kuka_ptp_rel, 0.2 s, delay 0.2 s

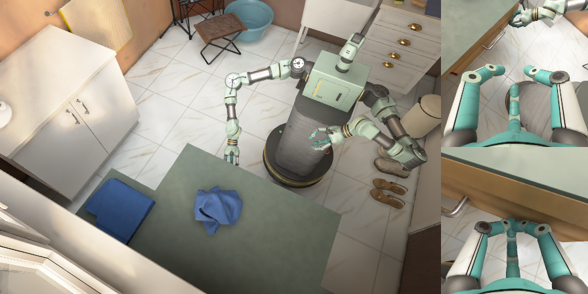R joints 69 59 -100 90 -145 17 -19, 623 -326 704, 71 31 -63, 5 -92 -39, 0, tips 0 -7 144, -2 3 140, -9 -2 145. L joints 89 42 -66 132 -115 80 -39, 414 28 1002, 27 -64 -72, -41 -75 52, 38, tips 0 27 147, 23 -14 147, -24 -14 147. Torso joints 245. Base. Camera 1254 -57 2183, -43 -23 -87, -47 88 0

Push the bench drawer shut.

R: PTP_REL {A1 0.22, A2 -0.26, A3 -0.29, A4 -0.43, A5 0.44, A6 -0.24, A7 -0.16}
R: GRIP(36.8)
R: SET_thumb({thumb_x 0.0, thumb_y 1.4, thumb_z 0.8})
R: SET_index({index_x 0.2, index_y -1.1, index_z 0.8})
R: SET_middle({middle_x 0.9, middle_y -0.2, middle_z 1.0})
L: GRIP(38.2)
